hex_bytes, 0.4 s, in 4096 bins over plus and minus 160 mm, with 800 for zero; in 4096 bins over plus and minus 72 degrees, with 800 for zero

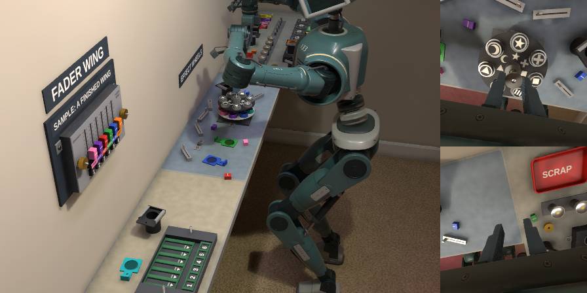R 120 867 2257, 1 100 0, 23 0 97, 32. L 59 903 1875, -1 100 0, 24 0 97, 27. Base. Camera 1885, 0 53 85, 100 0 0

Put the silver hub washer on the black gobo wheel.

800800800800800800B4B80B7F391C7FD7F380DD7D800800800
